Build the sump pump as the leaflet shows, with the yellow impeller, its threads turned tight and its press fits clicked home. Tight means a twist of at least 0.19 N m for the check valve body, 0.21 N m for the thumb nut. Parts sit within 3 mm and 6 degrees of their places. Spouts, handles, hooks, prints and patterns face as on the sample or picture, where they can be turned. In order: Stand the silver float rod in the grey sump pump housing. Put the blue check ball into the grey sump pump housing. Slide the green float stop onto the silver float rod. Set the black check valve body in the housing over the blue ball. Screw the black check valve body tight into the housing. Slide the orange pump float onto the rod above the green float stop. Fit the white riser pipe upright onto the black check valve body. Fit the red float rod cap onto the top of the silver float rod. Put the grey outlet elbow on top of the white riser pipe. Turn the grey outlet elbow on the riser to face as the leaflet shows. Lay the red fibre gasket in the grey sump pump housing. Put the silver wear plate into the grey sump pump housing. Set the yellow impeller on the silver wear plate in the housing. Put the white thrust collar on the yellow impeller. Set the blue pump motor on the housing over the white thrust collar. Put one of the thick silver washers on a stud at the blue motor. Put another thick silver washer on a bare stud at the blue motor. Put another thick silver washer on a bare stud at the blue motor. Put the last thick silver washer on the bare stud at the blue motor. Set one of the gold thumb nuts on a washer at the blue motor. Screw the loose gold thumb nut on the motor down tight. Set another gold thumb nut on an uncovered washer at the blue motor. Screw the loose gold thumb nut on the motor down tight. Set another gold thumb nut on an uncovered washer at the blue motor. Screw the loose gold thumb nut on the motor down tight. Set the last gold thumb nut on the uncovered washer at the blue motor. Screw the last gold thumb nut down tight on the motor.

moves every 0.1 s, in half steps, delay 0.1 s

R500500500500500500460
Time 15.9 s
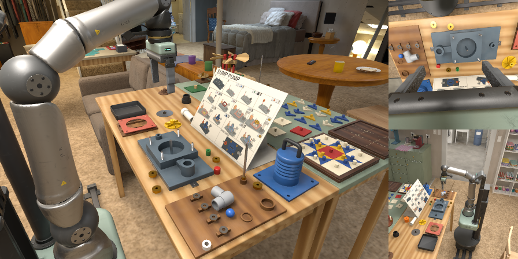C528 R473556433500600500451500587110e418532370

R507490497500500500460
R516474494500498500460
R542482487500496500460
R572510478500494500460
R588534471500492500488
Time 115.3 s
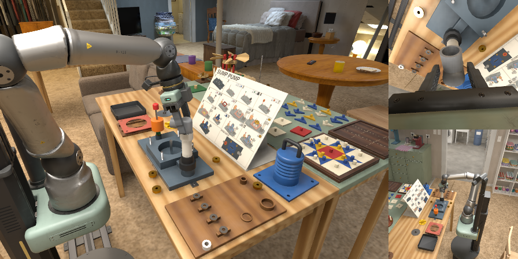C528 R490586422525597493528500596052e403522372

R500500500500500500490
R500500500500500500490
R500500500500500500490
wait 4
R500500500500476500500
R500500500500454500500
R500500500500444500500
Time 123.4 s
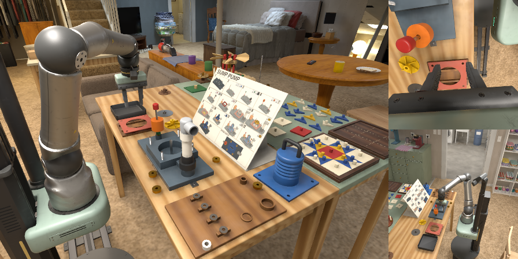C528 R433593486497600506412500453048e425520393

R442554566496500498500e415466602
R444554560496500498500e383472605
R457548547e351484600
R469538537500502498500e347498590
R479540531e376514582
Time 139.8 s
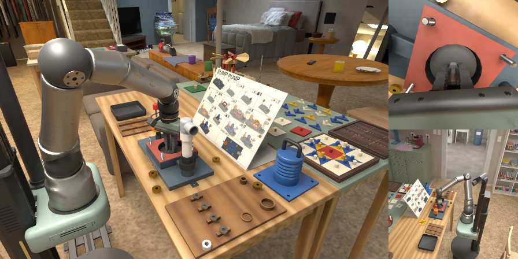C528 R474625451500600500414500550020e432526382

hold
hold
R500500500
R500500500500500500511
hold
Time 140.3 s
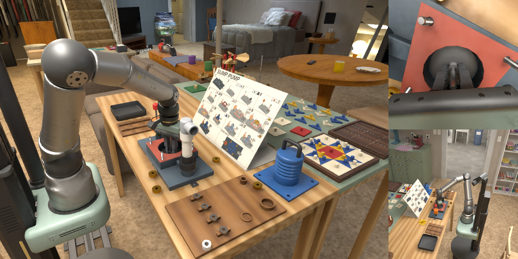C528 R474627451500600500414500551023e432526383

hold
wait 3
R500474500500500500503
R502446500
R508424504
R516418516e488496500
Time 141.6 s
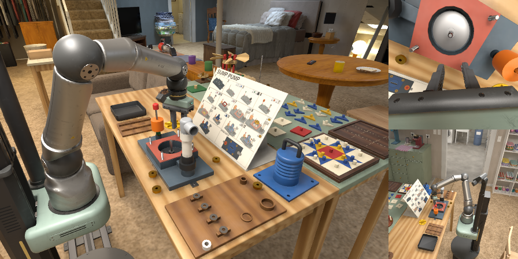C528 R482608467500600500414500550034e436525392

R505514606e560528576
R495516606e550526577
R487518606e542528579
R479520603e534528581
R471522601e526528579
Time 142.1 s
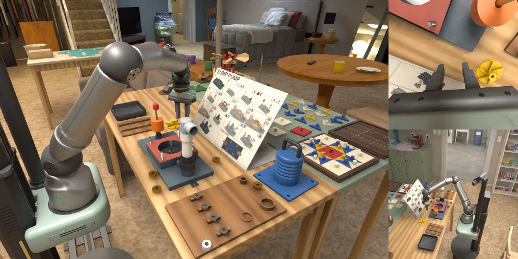C528 R482612496500600500414500551034e452533413

R459526595e518526577
R451530585e510524572
R454528563
R461524541
R477514519
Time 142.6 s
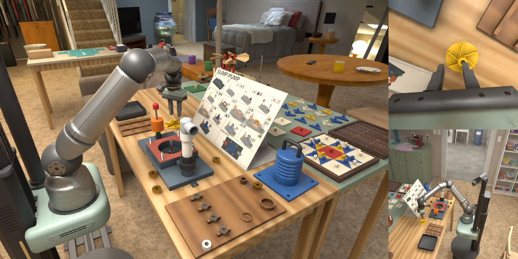C528 R471619520500600499414500551034e456540433

R492504504
hold
hold
R500518500
R500534500
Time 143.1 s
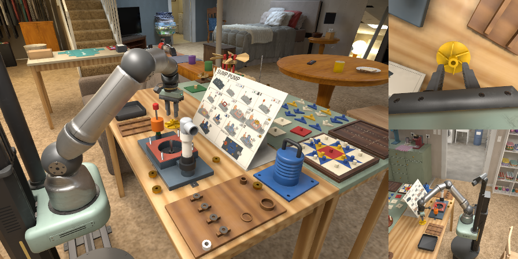C528 R468621522500600500414500551034e456540435

R500538500
R500530500
R500518500
hold
hold
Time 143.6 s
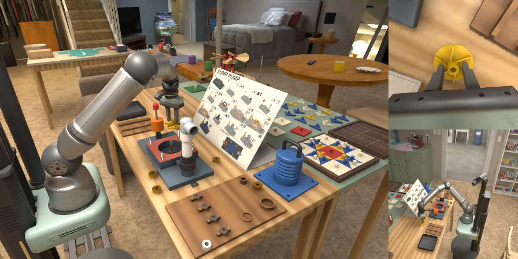C528 R468629522500600500414500551034e458542437

hold
R500500500500500500466
hold
hold
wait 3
R510480494500502500500
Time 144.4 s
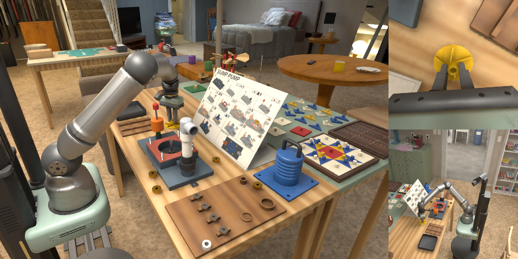C528 R468629522500600500414500551021e458542437

R520460487500504500500e499490480
R535448463500508500500e497484462
R546446443500514500500
R544446427500516500500
R536452419500518500500
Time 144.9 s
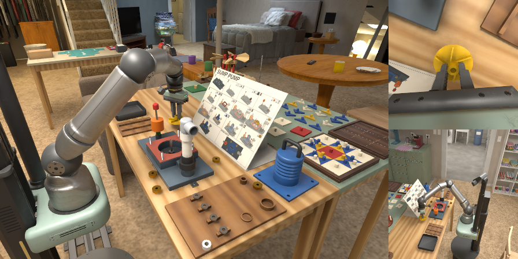C528 R476619515500600500417500556021e456538429

R529456413498520500500e468466433
R525458411498520502500
R517460408500520502500
R509464406500520500500
R503468404500520500500
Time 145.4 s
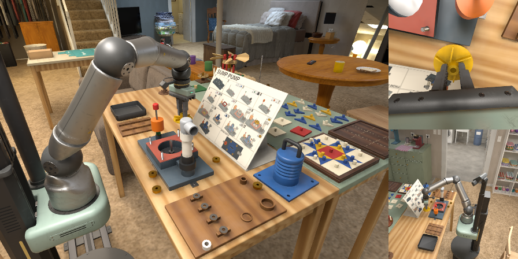C528 R483606491500600500429499570021e445528411

R497472402498520500500e429468450
R487478402498520500500
R481486403500518500500e405466473
R473502413500516502500e406470485
R464518421498514502500e437488466
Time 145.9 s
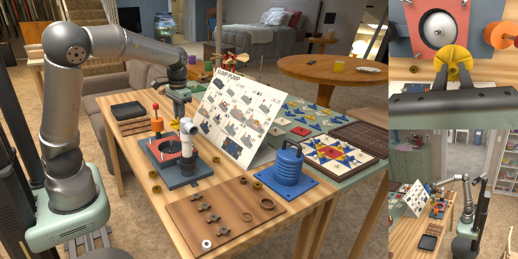C528 R481599464501600501443500582021e423518398

R470528443498510500500e471502455
R477534467500508500500
R486528488
hold
hold
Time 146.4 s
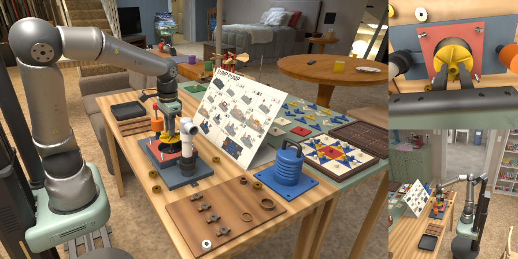C528 R474607451500600500450500587021e413517392

hold
R500510500
R500520500
R500526500
R500530500
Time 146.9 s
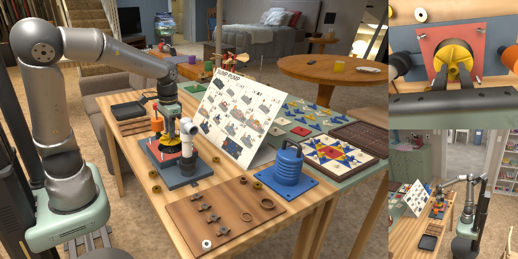C528 R474609451500600500451500587021e414517392

R500538500
R500544500
R500538500
R500526500
R500512500
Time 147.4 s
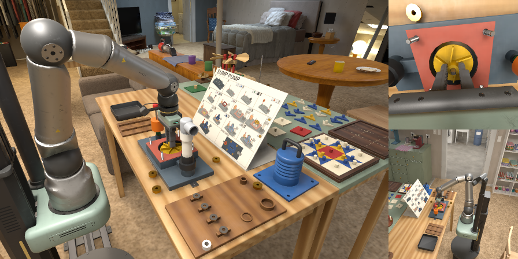C528 R474619451500600500451500587021e418518394

R500504500
hold
hold
R500502500500500500510
hold
hold
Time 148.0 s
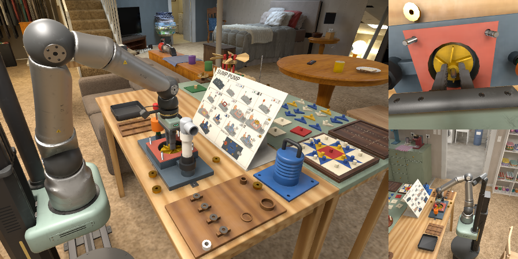C528 R474621451500600500451500587026e419518395

hold
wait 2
R500474500500500500503
R498446496500498500500e470494485
R491426480e467502455
R487418462500496500500e466510431
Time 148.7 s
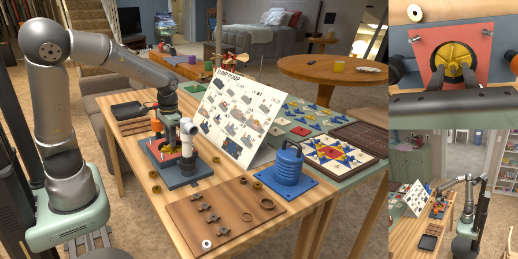C528 R474615451500600500450500587034e416517393

R488422440500494500500
R492438420500494500500
R499458406500494500500
R503476400500494502500
R509492396500494502500
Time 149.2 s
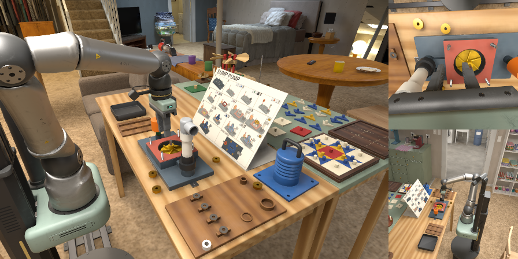C528 R471597433501600500446500584034e407523371

R515500396498494500500
R519508399498492500500e477530453
R523516401500492500500
R527522401500492500500
R529524403498492500500
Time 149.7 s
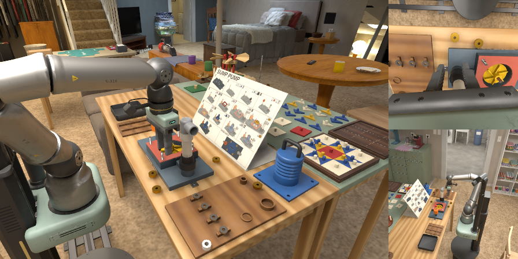C528 R476597405500600501440500580034e400533355

R533528405498494500500
R537532407498494500500
R541534409498494500500
R543536413500494500500e521538467
R546538417500492500500e527542467
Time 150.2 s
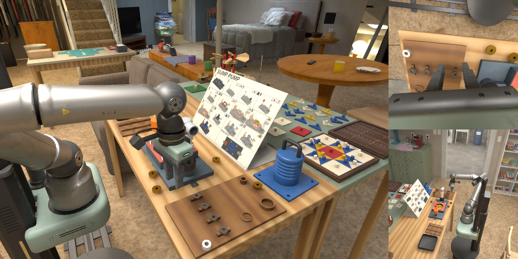C528 R485606379500600500435500576034e401542345

R550542419e531542471
R554544424498494498500e537542475
R556546432498494498500e543540479
R552542450e542536485
R543536469500498500500
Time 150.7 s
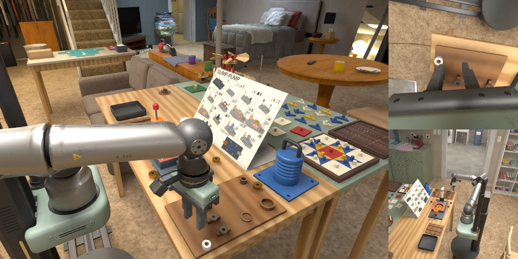C528 R499617357500600500431499572034e411554337

R524520487
R508506496
R502498500498500498500
hold
R500502502
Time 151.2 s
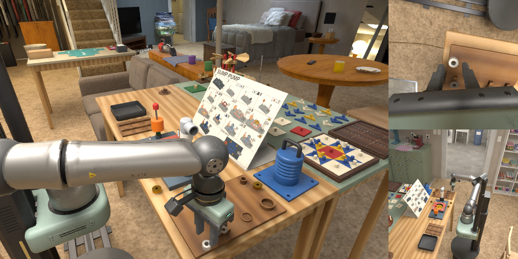C528 R505622352500600500430500571034e416558336

R500516500
R500532500
R500536502
R500532502
R500518500
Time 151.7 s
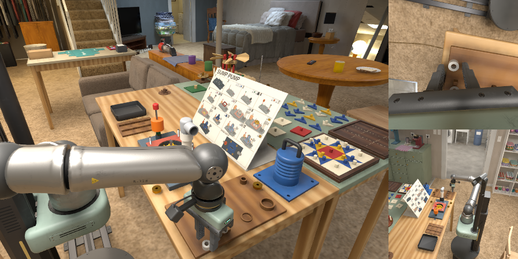C528 R505628353500600500430500571034e417559335

hold
R500500500
hold
R500500500500500500466
hold
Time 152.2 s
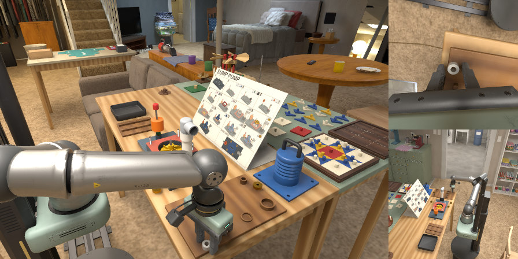C528 R505630353500600500430500571031e417560335

hold
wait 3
R484482502e484494498
R466466505500502500500
R439462516500504500500
R421466532500504500500
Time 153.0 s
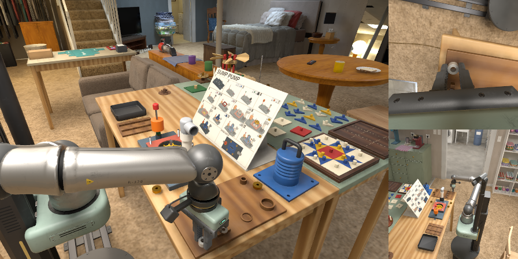C528 R501626353500600500430500572020e413558335

R413468547500504500500e424464514
R416472560502506502500e430468516
R422474568502506502500e439468520
R430476574500506502500e449468525
R438478582500508502500e461468527
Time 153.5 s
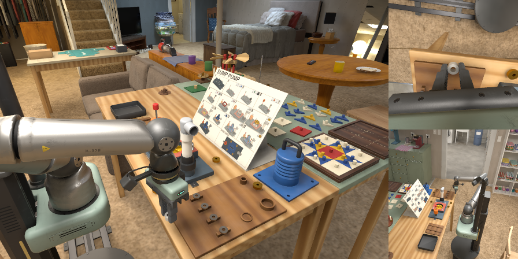C528 R479618367500600500434501575020e394548339

R443478588502508500500
R451480593502506500500
R459482595502506500500
R467482599502508502500
R473484603502508502500
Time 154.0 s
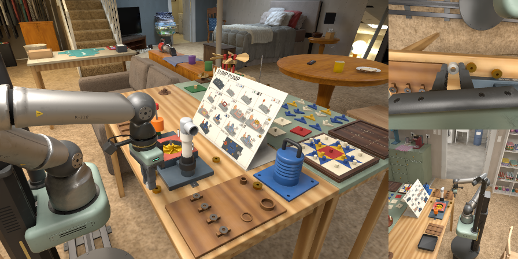C528 R464612391501600499439501579020e386539347

R483486606502508500500
R491488606502508500500
R501488606502506500500
R509490608502506500500
R519492607502506500500e549454587
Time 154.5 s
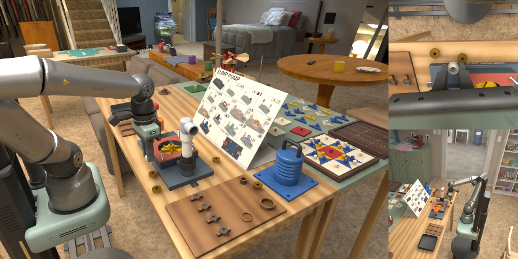C528 R460609419500600499445500584020e395528360

R529496603500506500500
R541498597500506500500
R549504589502504500500
R546510567502502498500
R537514541502502498500e514486578
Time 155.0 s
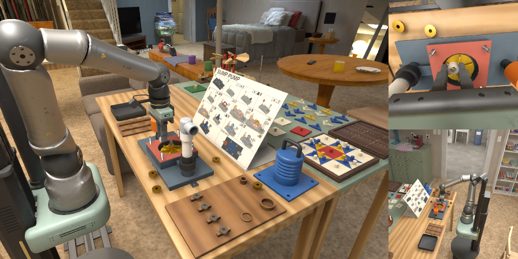C528 R469609446499600499450500586020e408516389

R521510519
R510502506
hold
hold
R498510500
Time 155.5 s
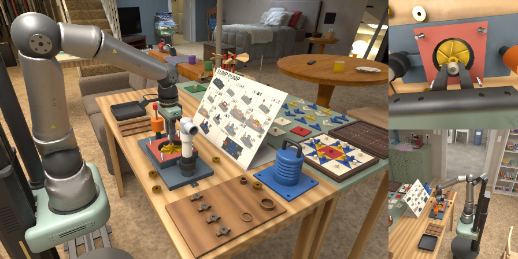C528 R474610451499600500451500587020e410515399

R498518500
R500522500
R500522500
R500522500500500498500
R500520500
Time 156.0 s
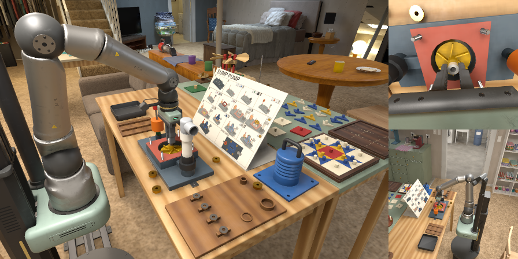C528 R474615451499600500451500587020e412515400

R500512500
hold
hold
R500500500498500500511
hold
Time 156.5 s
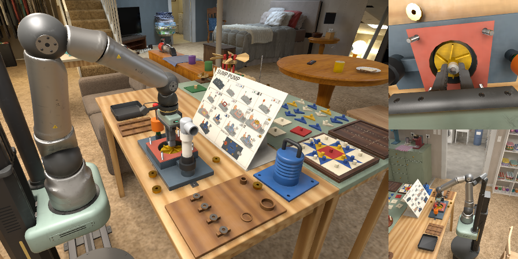C528 R474617451500600500451500587020e413515400

hold
hold
hold
hold
R504474498500504500500
R514446494500510498500
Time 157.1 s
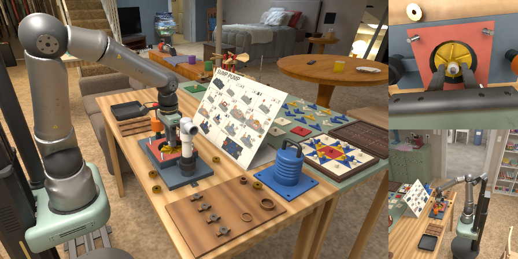C528 R474617451500600499451501587031e413515401

R540434487498522494500
R571436478496532492500
R589446471494538490500
R597456467494544488500
R603466467496546484500e563518476
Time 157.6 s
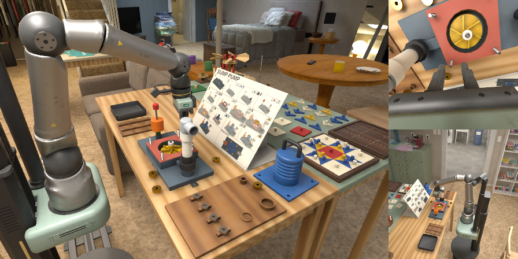C528 R491600446507600495476506597031e412514404

R605470467499548482500e565522478
R605474465499552482500
R607478465499552480500
R607480465501552478500
R607482465503552478500
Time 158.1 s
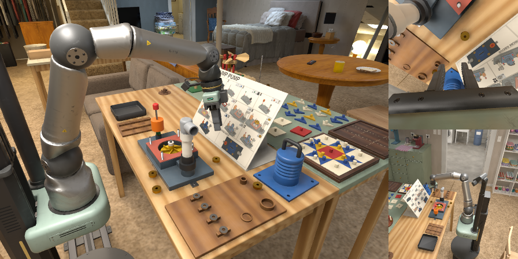C528 R520593436519597488525507596031e429521400

R607486465505550478500
R607488465505548478500e564536502
R609490463507546476500e566542504
R609494463507544476500e564546510
R607496465507540478500
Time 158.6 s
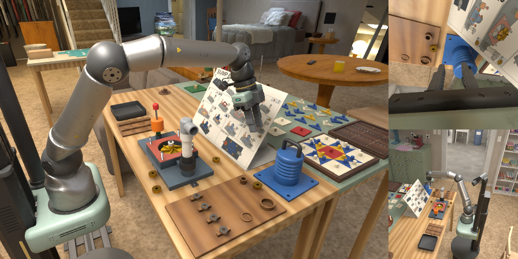C528 R549589426531593481567494574031e447530401

R605500467507534480500
R587508473506526484500
R565514480504518488500
R534510489502510492500
hold
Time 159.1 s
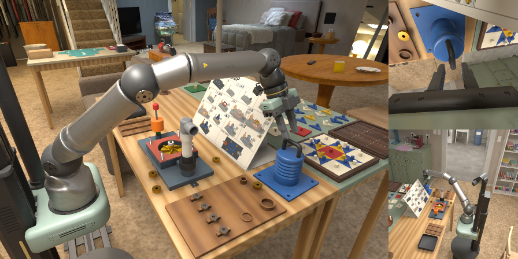C528 R572591419537590476582480554031e463545406

hold
hold
R502516500500498500493
R504532500
R504538498
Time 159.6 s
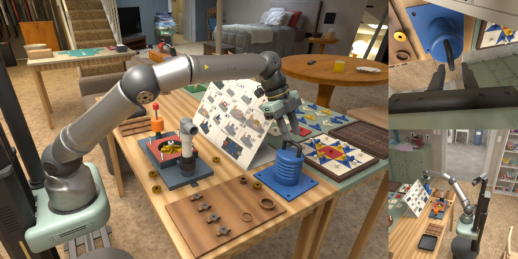C528 R573593419538589476582479554024e464545406

R504532498
R502518498
R500506500
hold
hold
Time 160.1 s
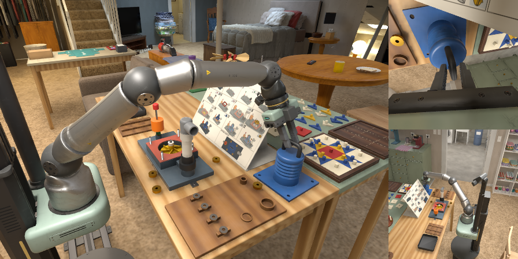C528 R573599419538589476582479554024e465546405

R500500500500500500476
hold
hold
hold
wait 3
Re498494512
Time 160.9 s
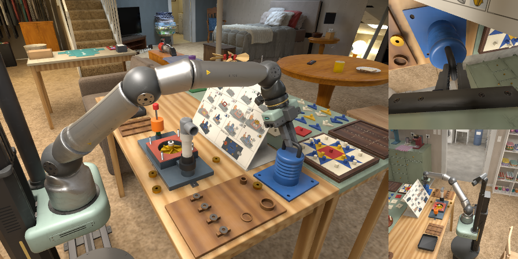C528 R573599419538589476582479554013e465546405

Re495490524
Re493490528
Re493490530
Re493490530
R500492500e495492526
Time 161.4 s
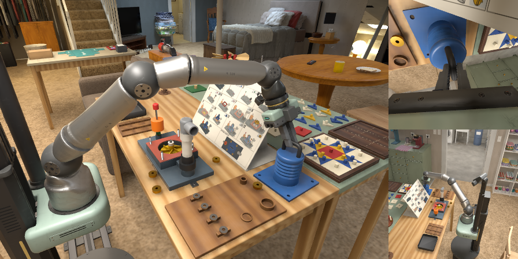C528 R573599419538589477582479554013e463544411

R500468498e496494516
R496438494
R486402484
R473380475
R461382471498502496500
